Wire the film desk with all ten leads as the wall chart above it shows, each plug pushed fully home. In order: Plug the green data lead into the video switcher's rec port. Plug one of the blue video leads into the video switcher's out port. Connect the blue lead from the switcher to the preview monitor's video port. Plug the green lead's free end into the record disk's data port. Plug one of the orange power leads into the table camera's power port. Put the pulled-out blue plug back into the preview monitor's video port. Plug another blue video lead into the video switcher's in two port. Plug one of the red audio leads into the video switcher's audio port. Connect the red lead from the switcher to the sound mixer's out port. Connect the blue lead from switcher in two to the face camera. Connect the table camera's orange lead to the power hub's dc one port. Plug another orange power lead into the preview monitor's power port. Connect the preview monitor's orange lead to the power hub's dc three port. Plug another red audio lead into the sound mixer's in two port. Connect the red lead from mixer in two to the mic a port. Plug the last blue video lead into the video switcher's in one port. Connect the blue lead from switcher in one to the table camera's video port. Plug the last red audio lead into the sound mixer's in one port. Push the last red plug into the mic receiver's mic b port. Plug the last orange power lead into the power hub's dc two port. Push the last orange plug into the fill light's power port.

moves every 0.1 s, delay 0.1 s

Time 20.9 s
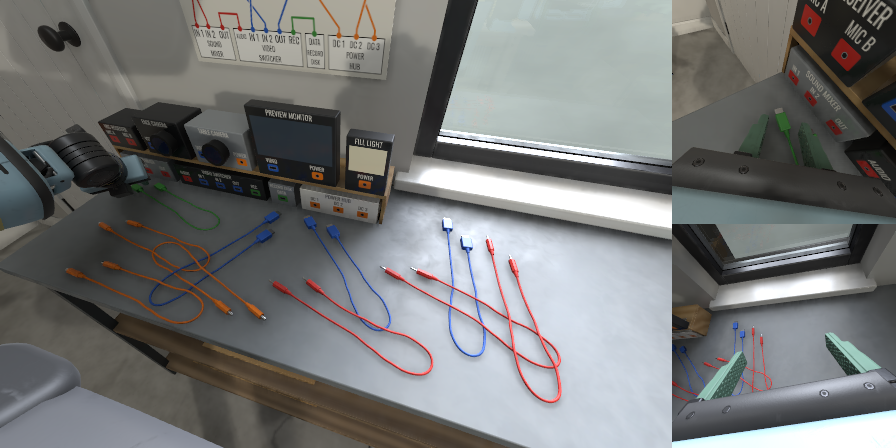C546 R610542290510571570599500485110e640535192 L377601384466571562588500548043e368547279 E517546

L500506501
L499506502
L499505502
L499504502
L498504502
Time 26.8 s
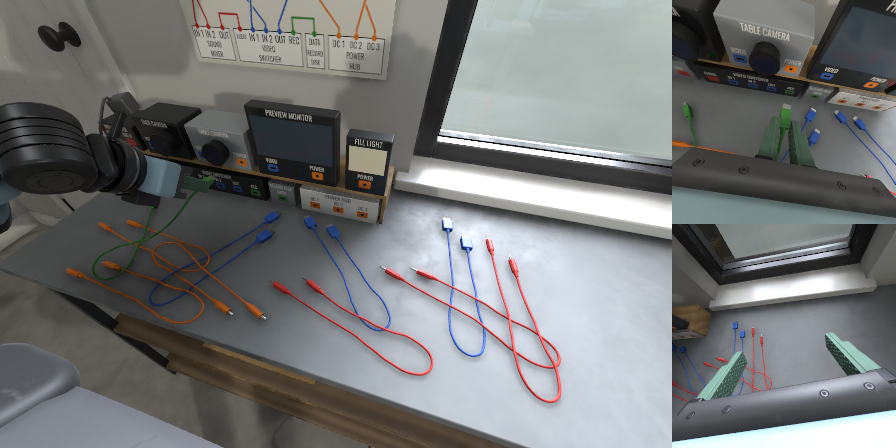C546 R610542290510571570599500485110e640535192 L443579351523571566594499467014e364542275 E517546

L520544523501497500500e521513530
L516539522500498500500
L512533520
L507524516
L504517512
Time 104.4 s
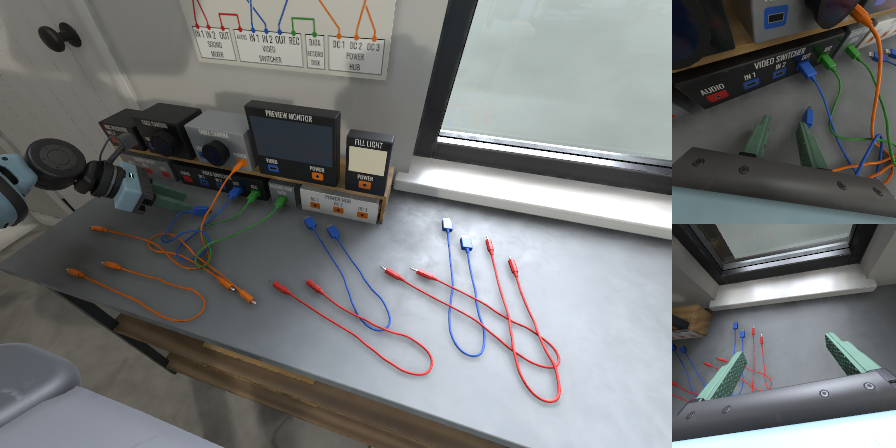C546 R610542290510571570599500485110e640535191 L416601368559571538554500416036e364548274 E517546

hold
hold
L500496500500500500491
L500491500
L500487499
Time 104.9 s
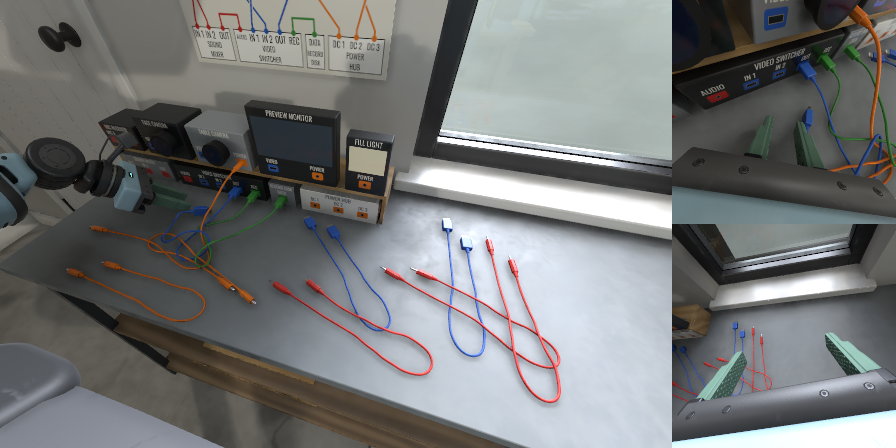C546 R610542290510571570599500485110e640535191 L416599368559571538554500416027e364548273 E517546

L502486498499501501500
L506490494498503504500
L511497490497505506500
L512501490496505506500
L511502491497505505500
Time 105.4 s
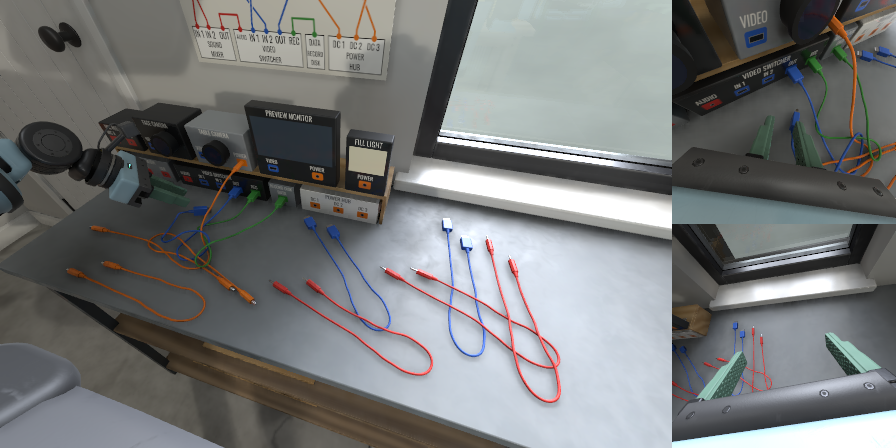C546 R610542290510571570599500485110e640535191 L420596364555578531549500413027e364547274 E517546

L508502492498504504500
L506502494498503503500
L503501497
hold
L500500500
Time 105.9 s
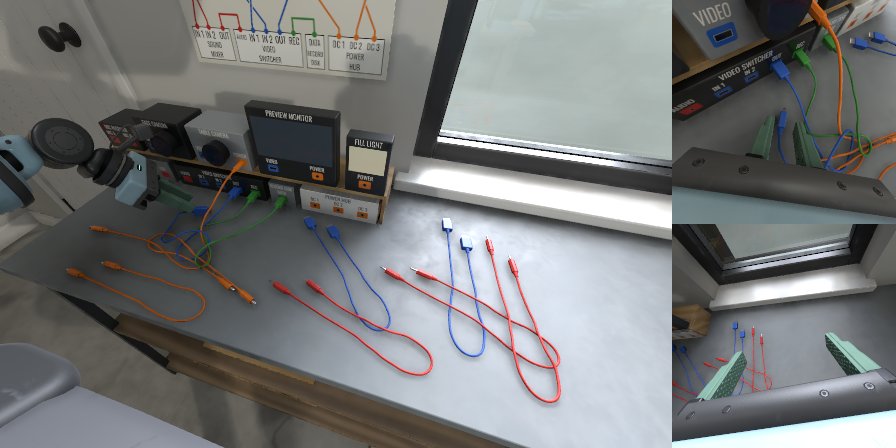C546 R610542290510571570599500485110e640535191 L423597362553580527545500411027e365547275 E517546

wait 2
L501503500500501500500
L501507501
L502509501500501499500
L502509501501502499500
L502509501
L502508501
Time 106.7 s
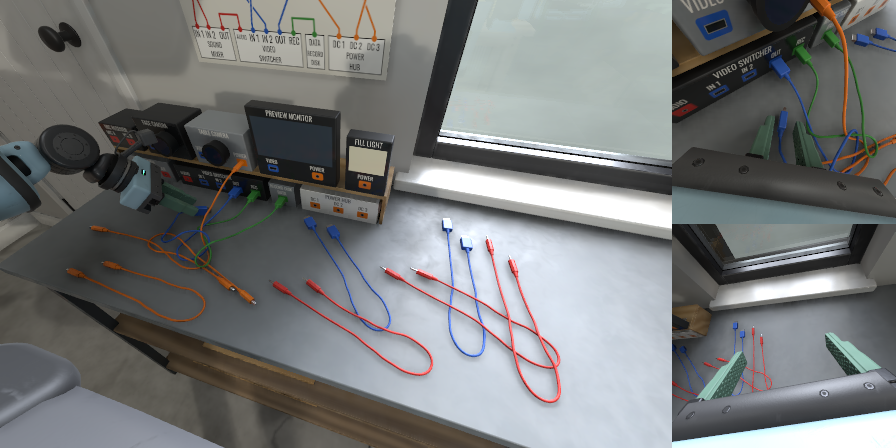C546 R610542290510571570599500485110e640535191 L423601362555579526543500410027e366549276 E517546

L502507501
L501506501
L500504500
hold
hold
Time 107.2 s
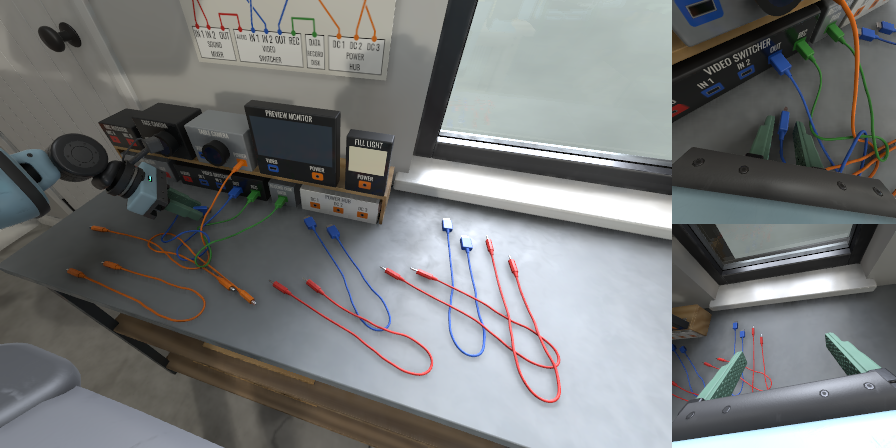C546 R610542290510571570599500485110e640535191 L424603362555579526543500410027e366550277 E517546

L500500500
L500500500500500500473
hold
hold
hold
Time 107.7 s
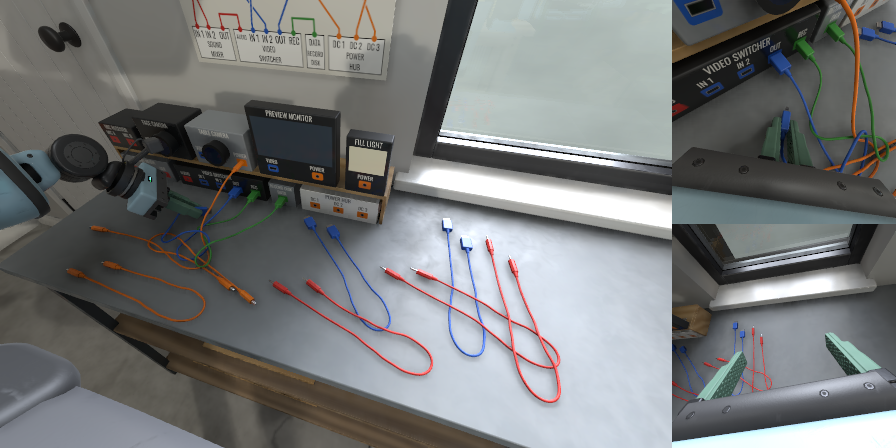C546 R610542290510571570599500485110e640535191 L424603362555579526543500410010e366550277 E517546

L500498500
L500489499502500500500
L501478498505500500500
L502467498508500501500
L502460497510501501500
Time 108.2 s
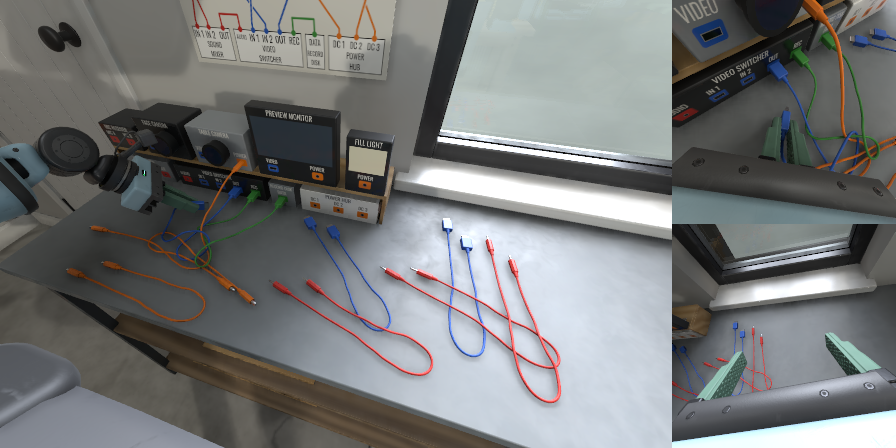C546 R610542290510571570599500485110e640535191 L425593362554577533543509410010e364547274 E517546

L502456497510501501500
L502455497510500501500
L504455497513500502500
L507458496515499503500
L510467496516497504500
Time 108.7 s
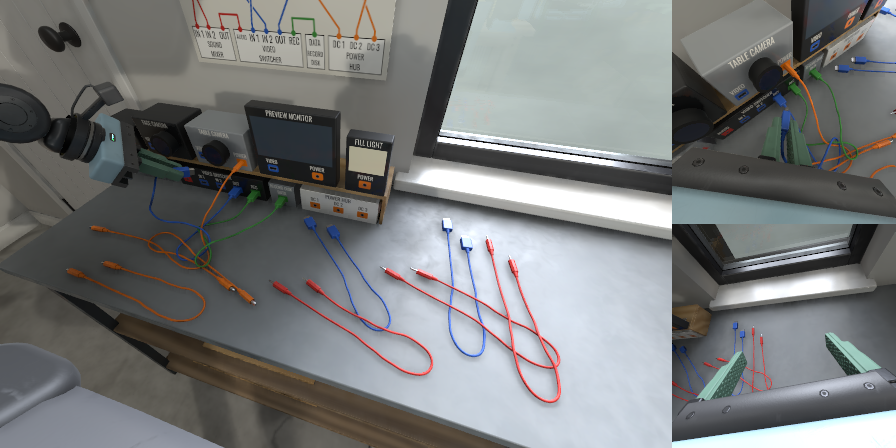C546 R610542290510571570599500485110e640535191 L426571360551571549542529414010e360540267 E517546

L513478497516496505500
L516489498517496505500
L517495499517495506500
L517498498516495507500
L518498498516495507500
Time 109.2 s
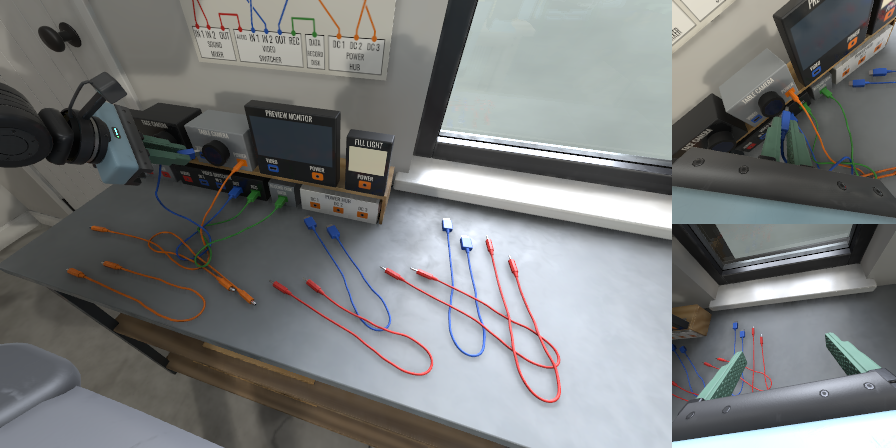C546 R610542290510571570599500485110e640535191 L435565359539557572544558431010e359539264 E517546

L518499498516495508500
L517498497515495509500
L516497497515495509500e508510517
L517497497515495509500e511511520
L517496498515495510500
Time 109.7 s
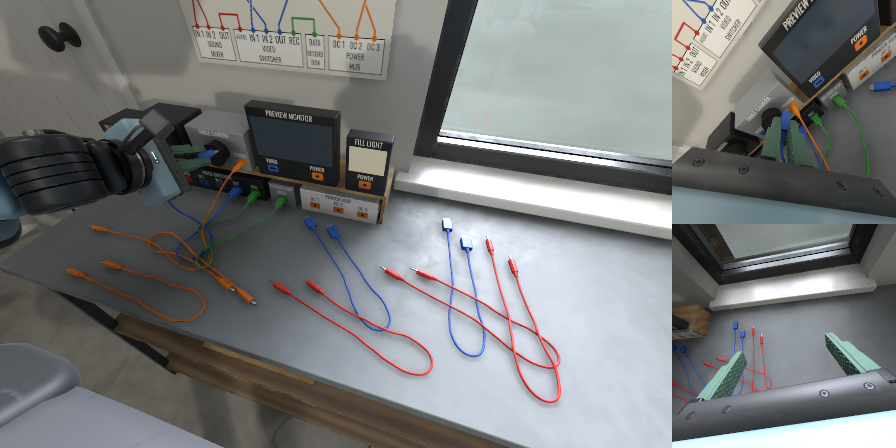C546 R610542290510571570599500485110e640535192 L444563357524539589538581455010e363544272 E517546

L517498497514495510500
L517498497514495511500
L517498496514495512500
L517498496513495512500
L517500497512495512500
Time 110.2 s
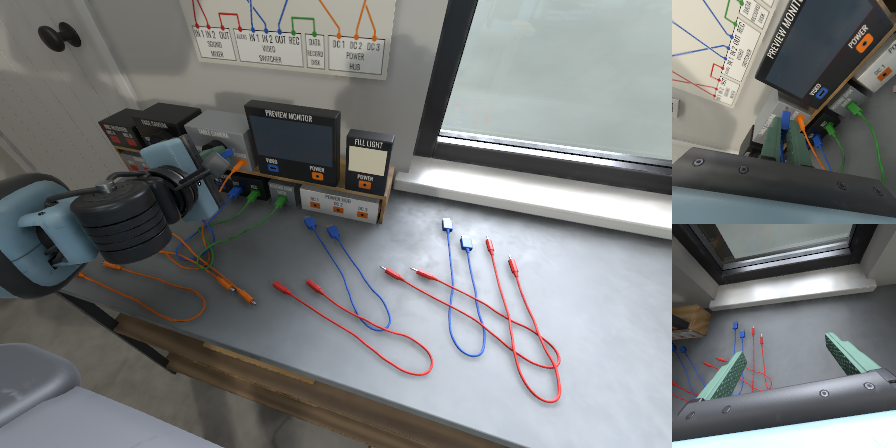C546 R610542290510571570599500485110e640535191 L454562355509516598520596483010e373554285 E517546

L517504500510492512500
L515510503508489511500
L512518506506486509500
L510523509505484507500
L508522509503485505500e537520517
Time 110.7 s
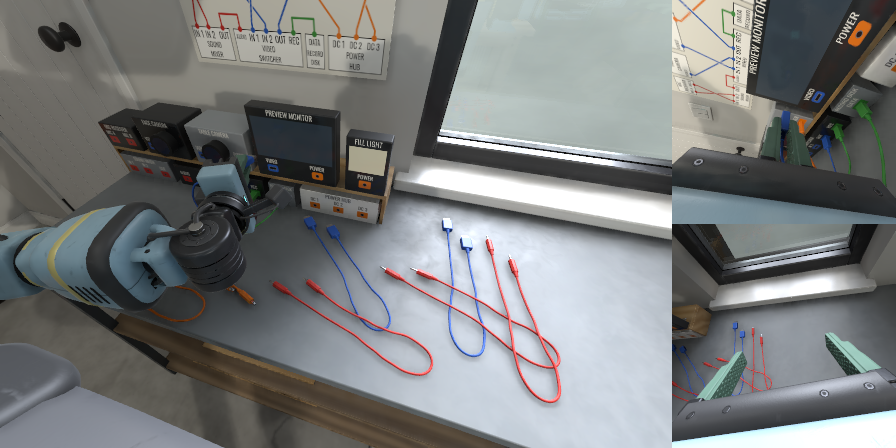C546 R610542290510571570599500485110e640535192 L462570358484503599504600498010e392568297 E517546

L506520508502487504500e531515512
L505515506501489503500e525511509
L504512504500492502500
L502506502500496501500
hold
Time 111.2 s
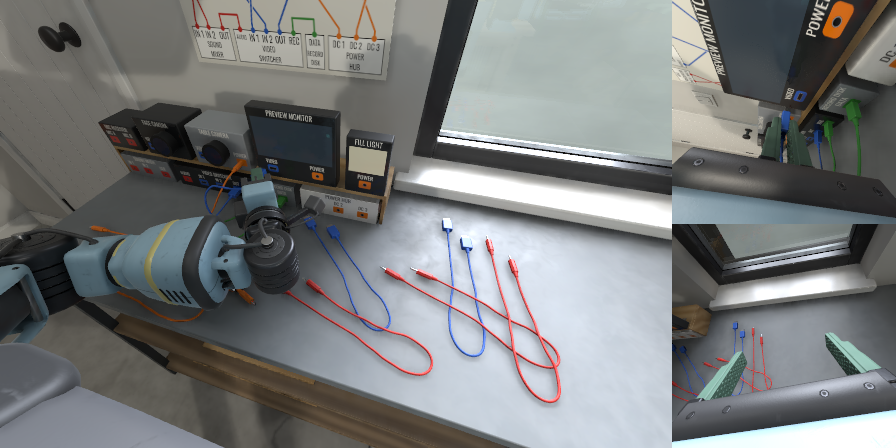C546 R610542290510571570599500485110e640535191 L463577360469500595500600500010e404574301 E517546

hold
hold
hold
L501503503
L502506506
L504507507
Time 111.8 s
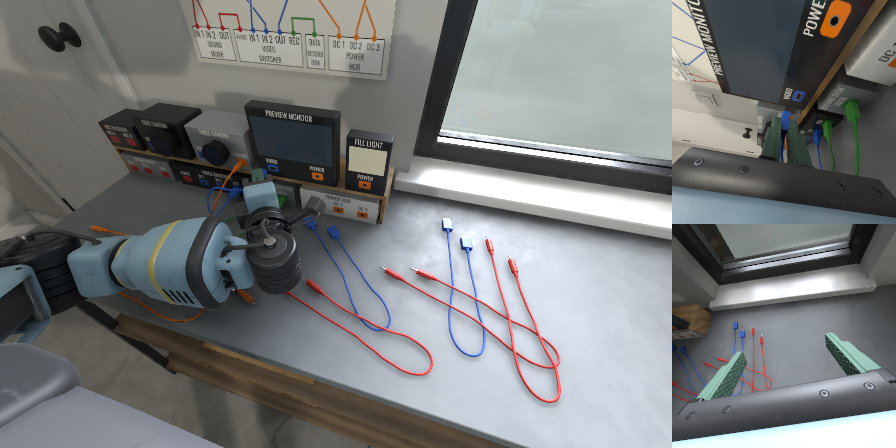C546 R610542290510571570599500485110e640535191 L464578361469501595500600500010e404574301 E517546

L504507507500500501500
L503507507
L502506506
L502503503
L501501501
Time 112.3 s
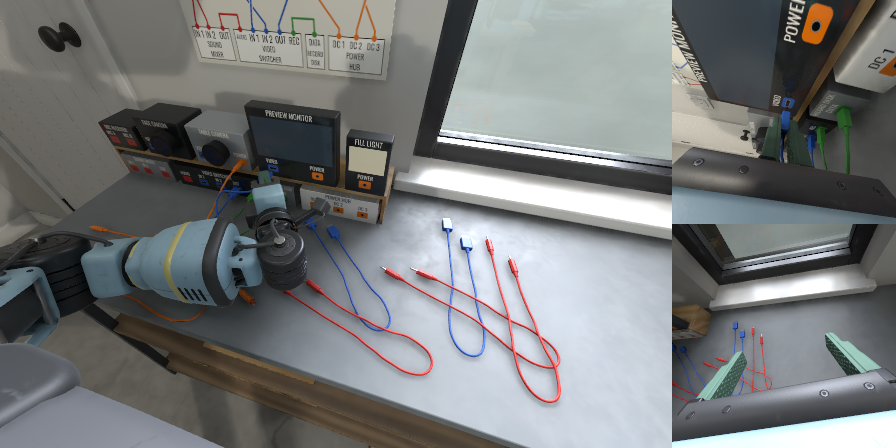C546 R610542290510571570599500485110e640535191 L465581364469500595500600500010e406576302 E517546

hold
hold
L500500501501500500500
L501500502
L501500503
L501499504500499500500
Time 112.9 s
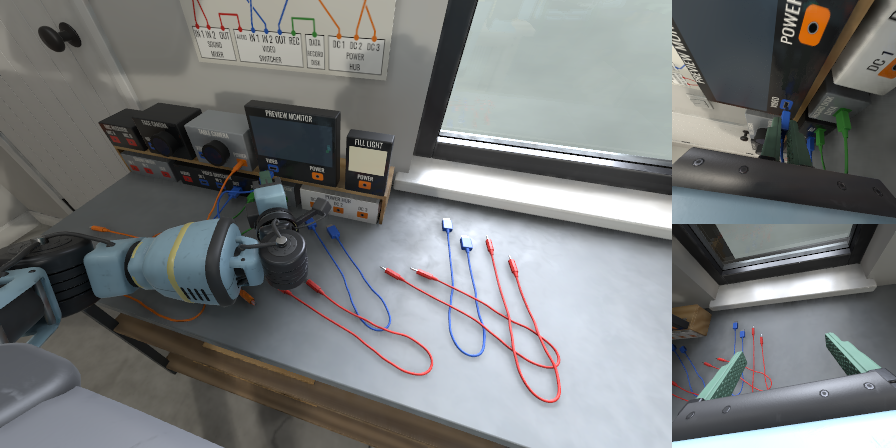C546 R610542290510571570599500485110e640535191 L466581365469499595500600500010e407576302 E517546

L502499505
L502500505
L501501505
L501500506
L502500508
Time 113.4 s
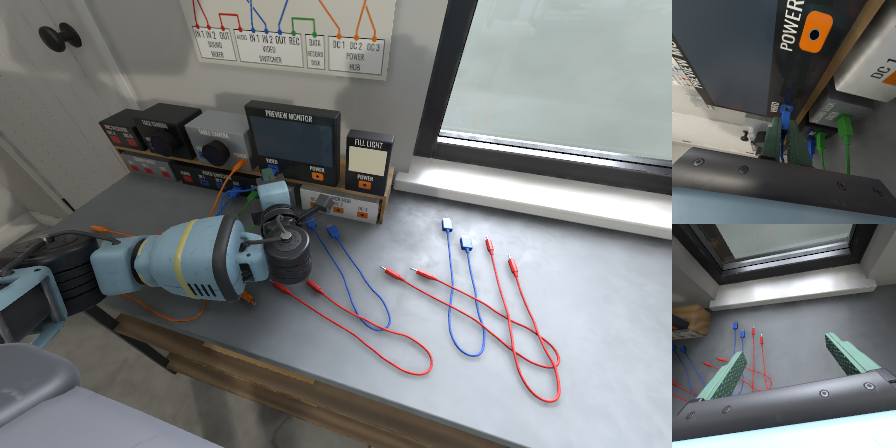C546 R610542290510571570599500485110e640535192 L466581367468499595500600501010e408576303 E517546

L502501509
L502501510
L502500510
L502500510
L503501512
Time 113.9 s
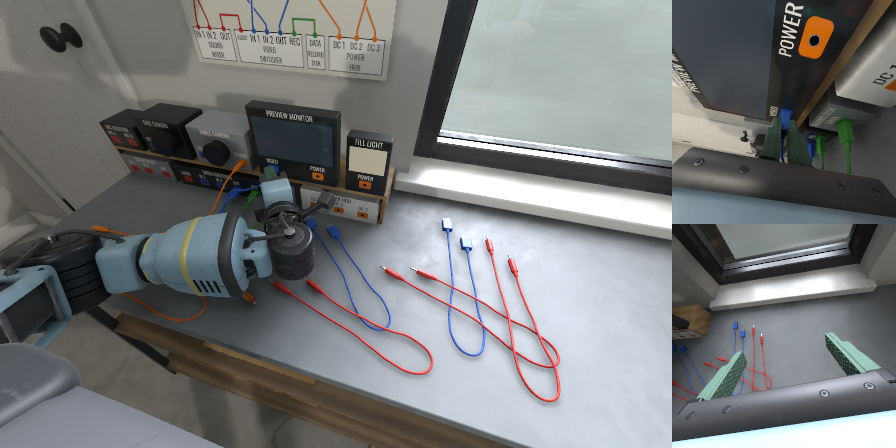C545 R610542290510571570599500485110e640535192 L467581369468499595499600500010e410576303 E517546

L500501502
hold
hold
hold
hold
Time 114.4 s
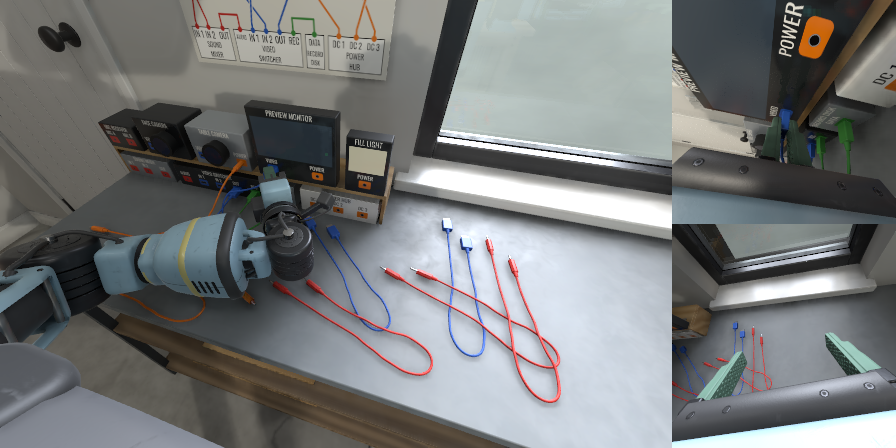C546 R610542290510571570599500485110e640535192 L467581368468499595500600501010e409576303 E517546

hold
L500501501
hold
hold
hold
L500500500
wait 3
L500500500500500500511
hold
hold
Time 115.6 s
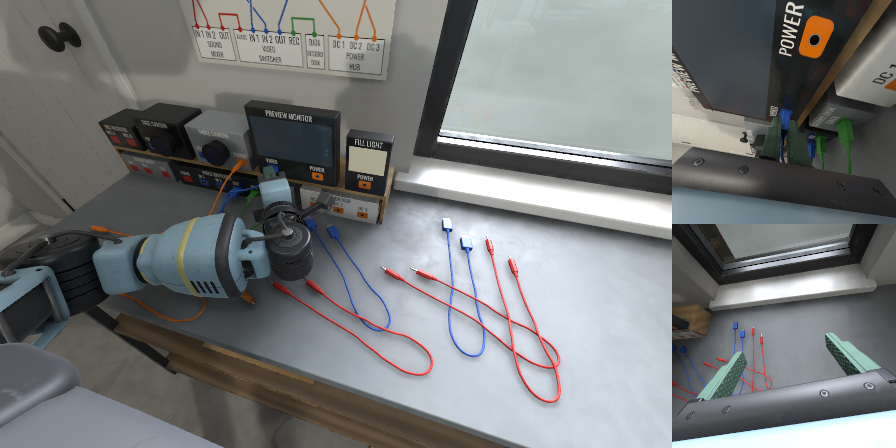C546 R610542290510571570599500485110e640535191 L467581368469499595500600500016e408576302 E517546

hold
L501500498
L505499487
L508496475500502499500
L504482473499510496500
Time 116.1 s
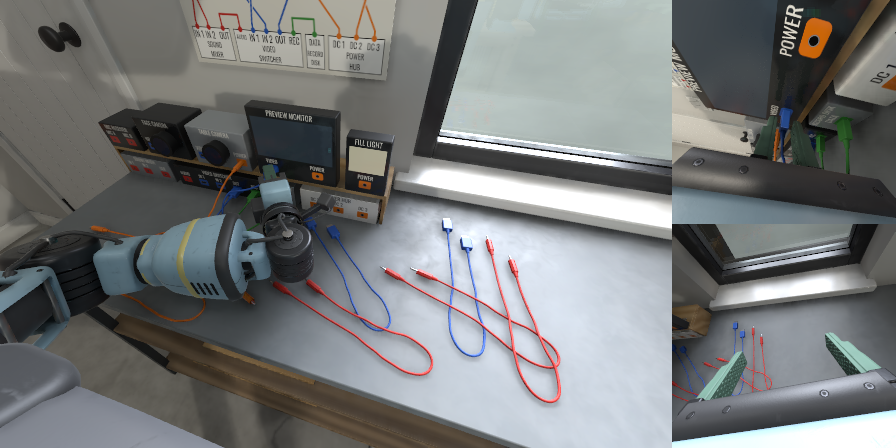C546 R610542290510571570599500485110e640535191 L468580364469500595500600500021e409577302 E517546

L497467478497518493500
L490458485494522489500e448468487
L486458489491522485500e445461481
L485467491487515482500e455465481
L485477492483507479500e468472484
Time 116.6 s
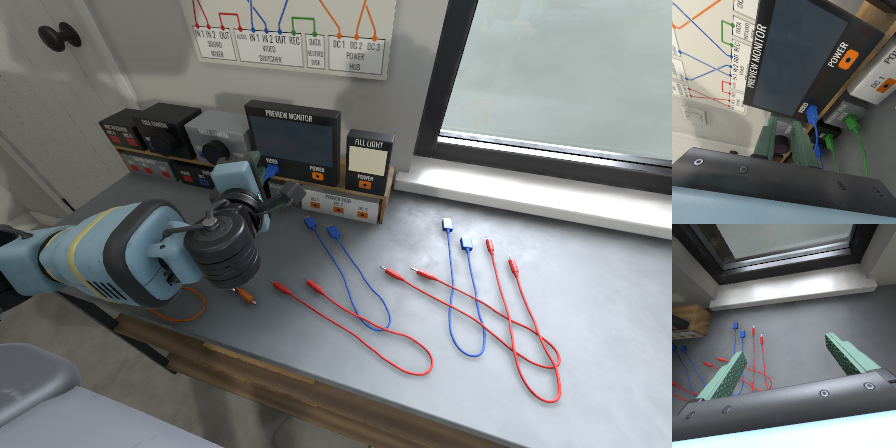C546 R610542290510571570599500485110e640535191 L464562355502513599518597487021e385562294 E517546

L485484494479503479500
L485487494478501479500
L485489493477499479500
L486489492476498480500
L487488490476496480500
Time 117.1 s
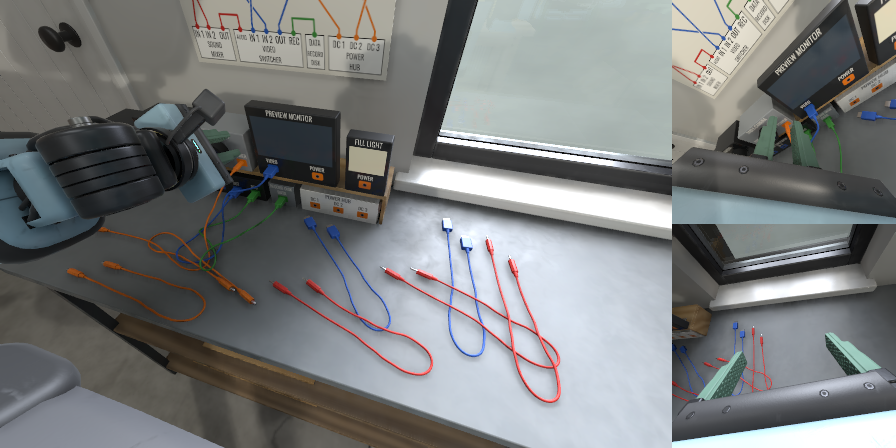C546 R610542290510571570599500485110e640535191 L456554351517547587552571452021e374551287 E517546

L487486489477493479500
L487485488479489479500
L489486487482487480500
L491487489485487481500e494491494
L492487490488487483500
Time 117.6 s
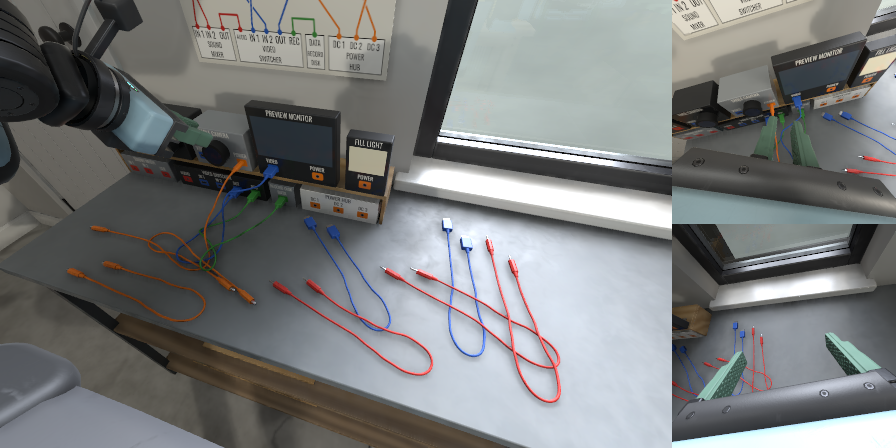C546 R610542290510571570599500485110e640535191 L450546345526568569580524446021e371545284 E517546

L494489492491489486500
L496492495494493489500
L498497498497496494500
L499499499
hold
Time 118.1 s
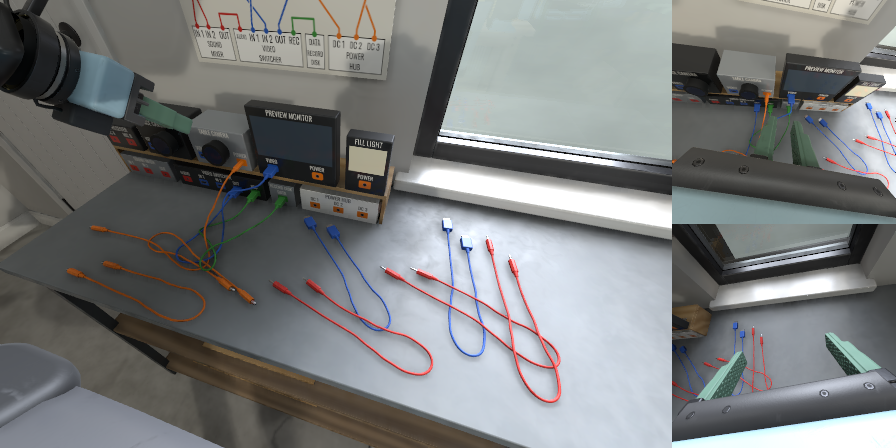C546 R610542290510571570599500485110e640535191 L447542342530570565590501457021e369543282 E517546

L500500500
L502502501500499500515
L510511502500494500500
L520521504499488500500
L529530506499483500500
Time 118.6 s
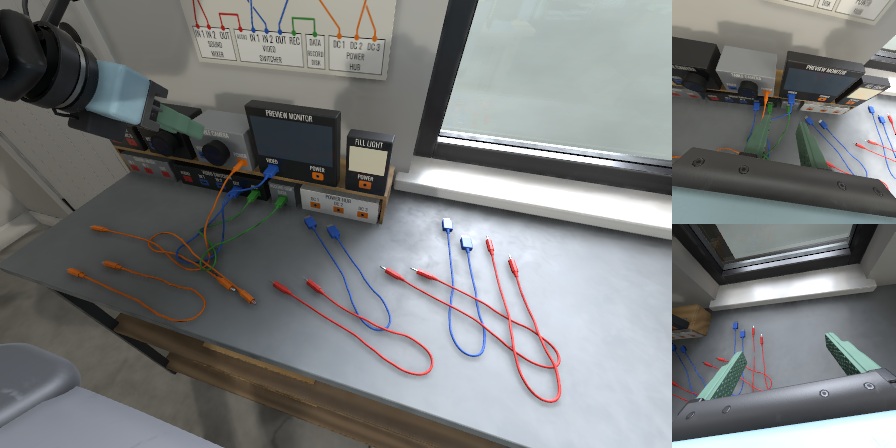C546 R610542290510571570599500485110e640535192 L452547342524571566594500465036e374546287 E517546

L535536507500479500500
L539539506500476500500
L541541505500475500500e560511538
L542542505500475500500e558496532
L541541506500475500500e558488527
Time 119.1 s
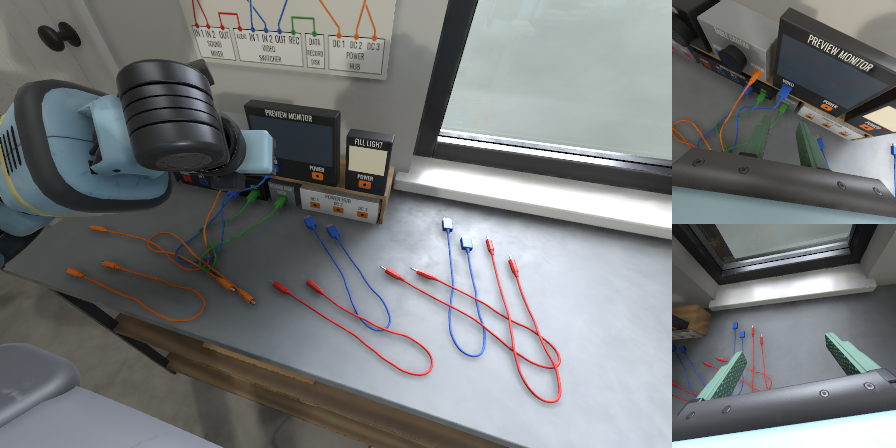C546 R610542290510571570599500485110e640535192 L472568346494571570600500508036e403553308 E517546

L539544506500476500500e558488522
L535546506500478500500e555489516
L525546508500483500500e541489510
L513543510500489499500e526491505
L503537510499495499500e511501501
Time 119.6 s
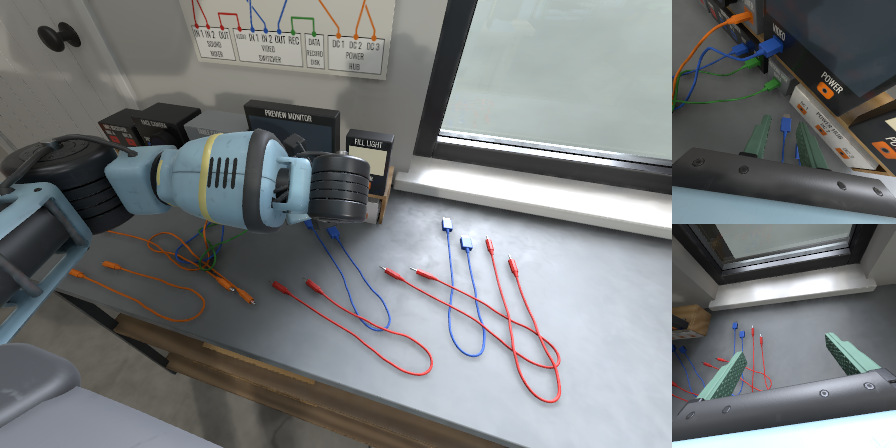C546 R610542290510571570599500485110e640535192 L488594351468570564590501544036e428547315 E517546

L499527508e502508499
L498515504
hold
L500500500
hold
hold
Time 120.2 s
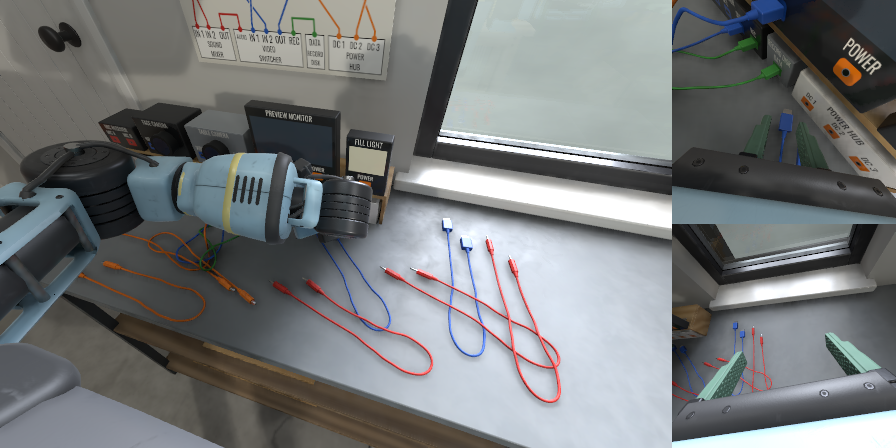C546 R610542290510571570599500485110e640535191 L487599352469571563590500544036e429550315 E517546

L501502501500499500500
L502504501
L502505501
L502505501
L501505501
L500505501
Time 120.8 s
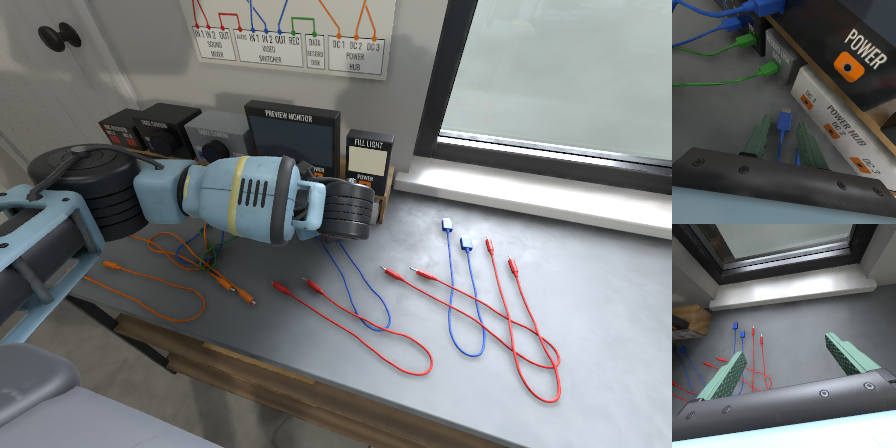C546 R610542290510571570599500485110e640535191 L488602353468571563590501544036e430551315 E517546

L500505501
L499505502
L499504502
L499504503
L499504503
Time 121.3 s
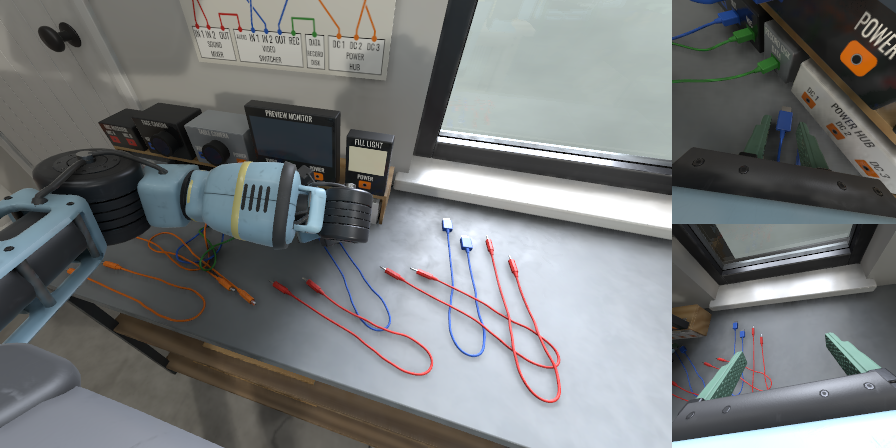C546 R610542290510571570599500485110e640535191 L488604354468571563590501544036e430552315 E517546

L498504503
L498504503501499499500
L500500500500500500500
hold
L500500500500500500500
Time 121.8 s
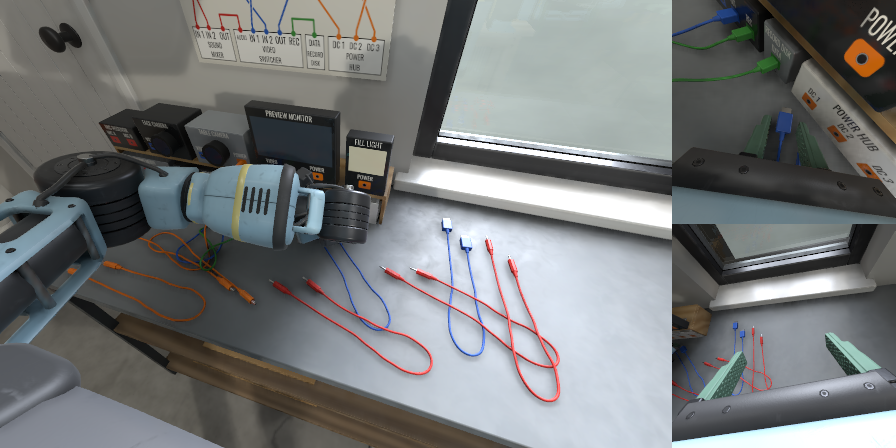C546 R610542290510571570599500485110e640535191 L488605354469571563590500544035e429553315 E517546

L500500500
hold
hold
L500500500500500500464
hold
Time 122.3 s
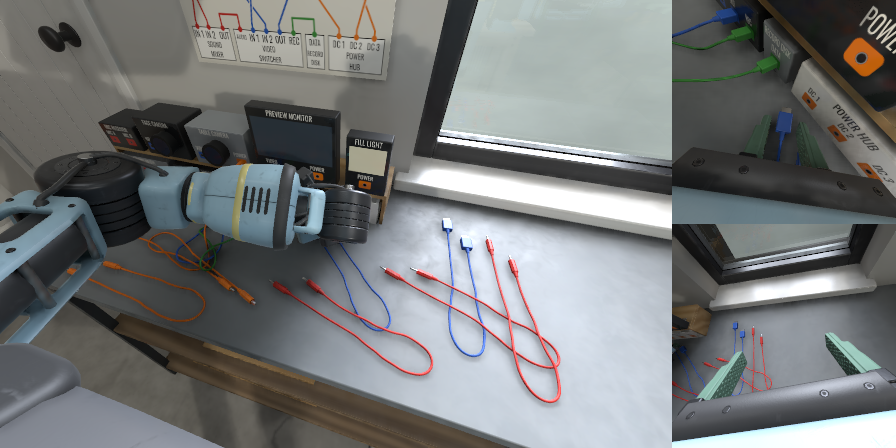C546 R610542290510571570599500485110e640535191 L488605354468571563589500545024e430553315 E517546

hold
hold
L500498499
L503489493
L505479487
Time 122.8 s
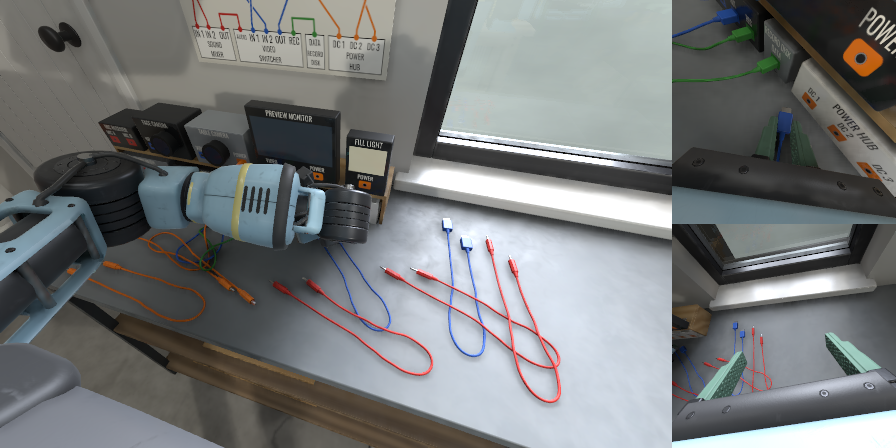C546 R610542290510571570599500485110e640535191 L489602352469571563590500545019e430552315 E517546

L504469481500501500500e500478503
L498463479500503500500e494462503
L485461480500507500500e477464499
L471463483500510500500e461474493
L460471489499511500500e446482487
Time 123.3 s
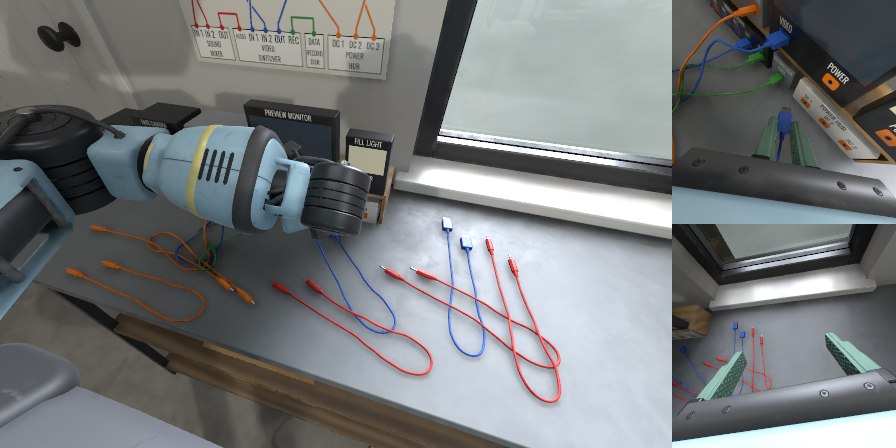C546 R610542290510571570599500485110e640536192 L481583343477571567594499533019e421538315 E517546

L455476494499512500500e438487481
L453479496500513501500e435490474
L452480496500513501500e435492466
L452479495500513500500e436494457
L452480495500513500500
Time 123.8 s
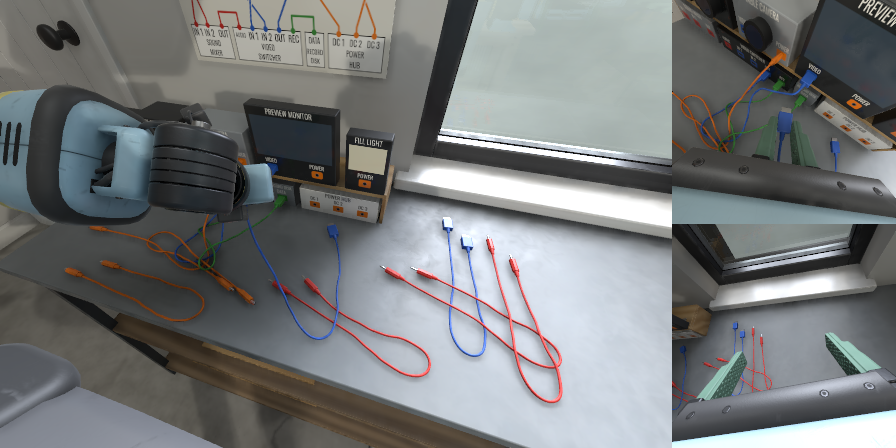C546 R610542290510571570599500485110e640535191 L458572340492571570599500512019e386532298 E517546

L452481497500514500500
L453485500499514500500
L454494509500514500500
L458508518500514501500
L468521527500512501500
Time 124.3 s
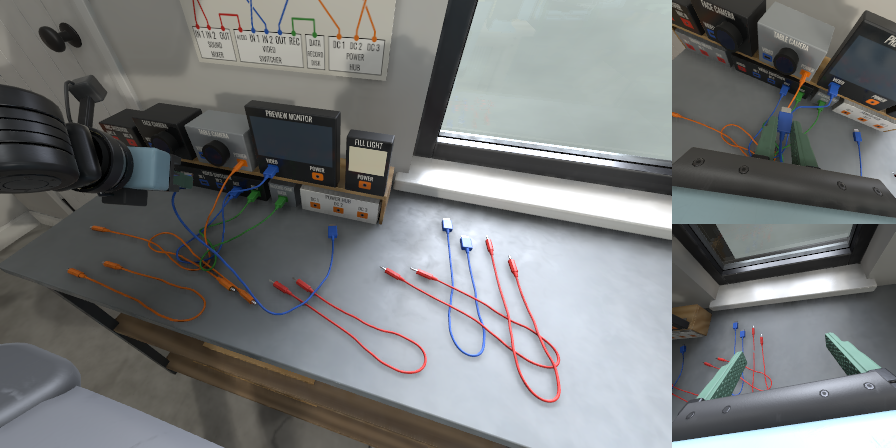C546 R610542290510571570599500485110e640535191 L432569345512571569599500483019e361538268 E517546

L479531533500509500500
L488537536500507500500
L493539536500506500500
L497539535500504500500
L500538533500503500500
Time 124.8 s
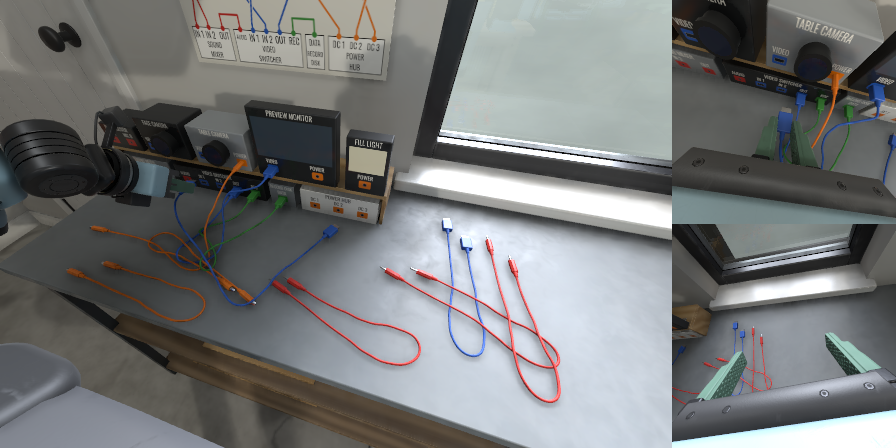C546 R610542290510571570599500485110e640535191 L426587362519571567596500473019e362540270 E517546

L503535528
L505529523500501500500e513501523
L505522517e511499518
L505514512e508502512
L503509505
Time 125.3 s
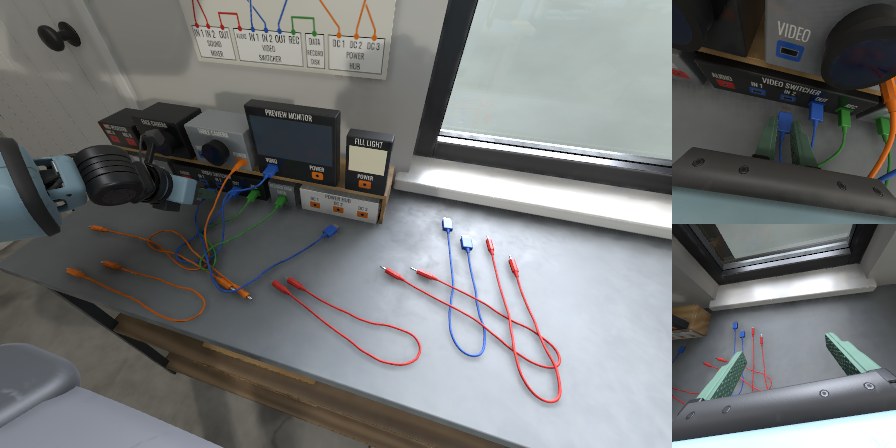C546 R610542290510571570599500485110e640535192 L428600373521571567596500471019e368541280 E517546

hold
hold
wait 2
L501500501
L501499503
L500498504501501501500
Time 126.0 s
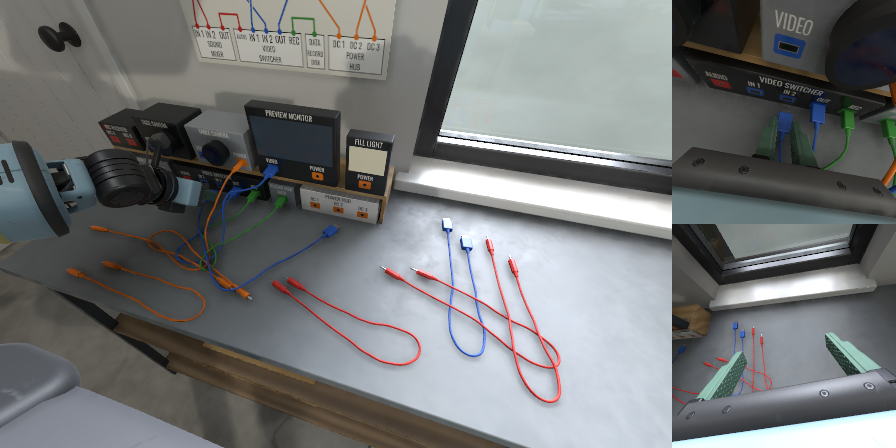C546 R610542290510571570599500485110e640535191 L428601374521572567596500471019e368542281 E517546

L500498505
L501499505
L502500505
L502500505
L502500505
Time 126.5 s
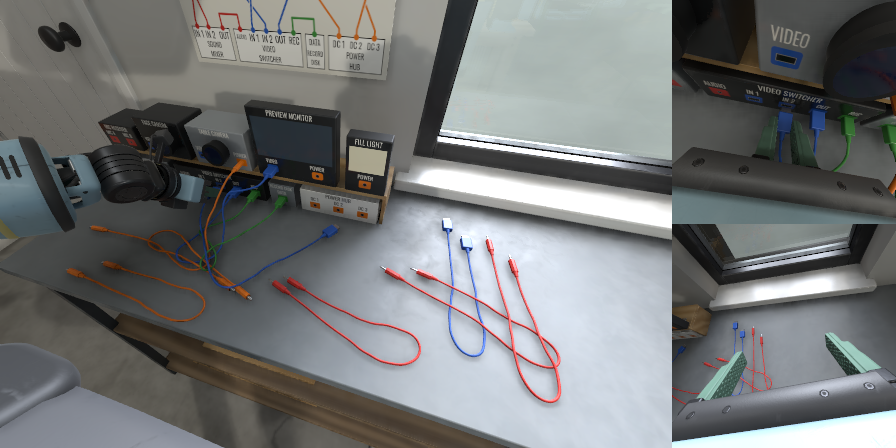C546 R610542290510571570599500485110e640535191 L429601377521571567595501470019e370542283 E517546

L502500505
L502500506
L502500507
L503500508
L503500509
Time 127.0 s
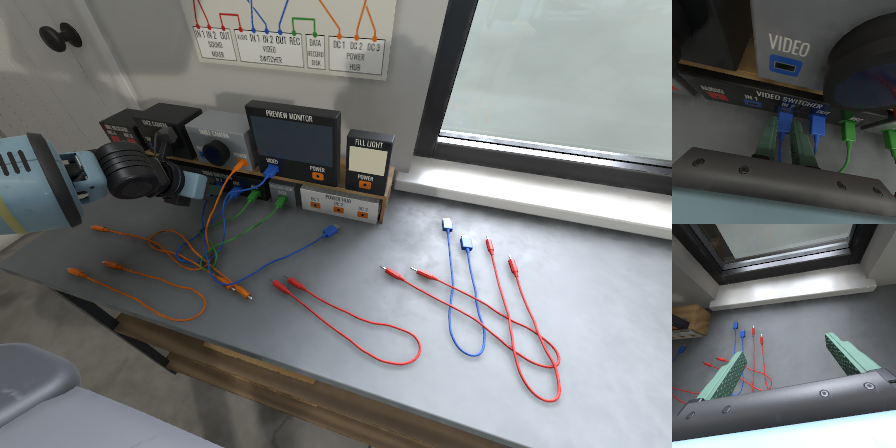C546 R610542290510571570599500485110e640535192 L429601379520572567595501470019e371542285 E517546

L503500510
L503500510
L500500501500500500500
L500500501501500500500
hold
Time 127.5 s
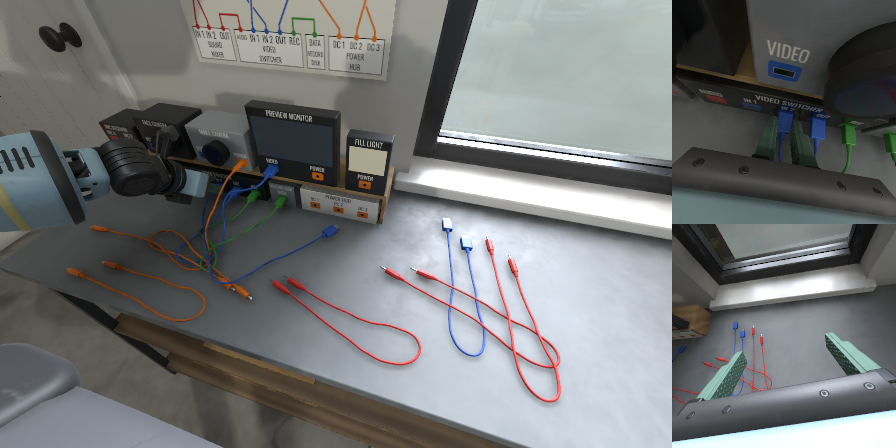C546 R610542290510571570599500485110e640535191 L429601379520572567596501470019e371542285 E517546

hold
hold
hold
L500500500500500500500
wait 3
L500500500500500500512
hold
